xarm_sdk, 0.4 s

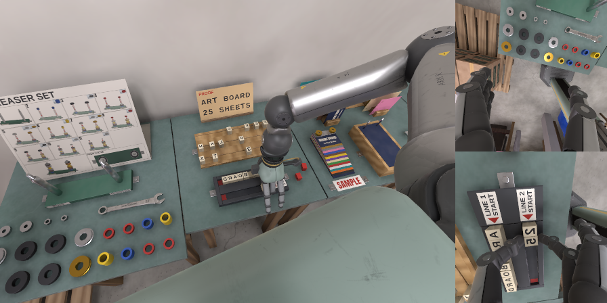R 345 -265 859, -8 1 -100, -98 16 8, 21, tips 0 -20 144, 23 78 145, 0 18 147, -23 87 141. L 347 444 1177, 0 0 -100, 0 -100 0, 126, tips 0 76 145, 23 -74 147, 0 -74 147, -23 -74 147. Base. Head -23 56. Camera 119 -27 1513, 51 -22 -83, -39 -92 0
right.set_servo_cartesian([344.8, -265.2, 859.0, 175.4, -0.4, -99.2])
right.set_gripper_position(139)
right.move_thumb(0.0, -20.0, 144.3)
right.move_index(23.0, 78.0, 144.7)
right.move_middle(0.0, 18.4, 146.8)
right.move_ring(-23.0, 87.3, 141.0)
left.set_servo_cartesian([347.2, 444.0, 1176.6, 179.9, 0.2, -0.1])
left.set_gripper_position(850)
left.move_thumb(0.0, 75.7, 144.9)
left.move_index(23.0, -74.1, 146.5)
left.move_middle(0.0, -74.1, 146.5)
left.move_ring(-23.0, -74.1, 146.5)
base.move(0.0, 0.0, 0.0)
head.move(-23.1, 56.0)

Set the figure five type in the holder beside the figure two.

right.set_servo_cartesian([345.9, -266.2, 873.3, 175.4, -0.4, -99.2])
right.set_gripper_position(299)
right.move_thumb(0.0, -32.5, 144.9)
right.move_index(23.0, 98.5, 133.1)
right.move_middle(0.0, 29.2, 146.7)
right.move_ring(-23.0, 97.2, 133.8)
left.set_servo_cartesian([347.0, 443.7, 1176.8, 179.9, 0.1, -0.1])
base.move(-0.1, -0.1, 0.0)
head.move(-22.9, 56.0)
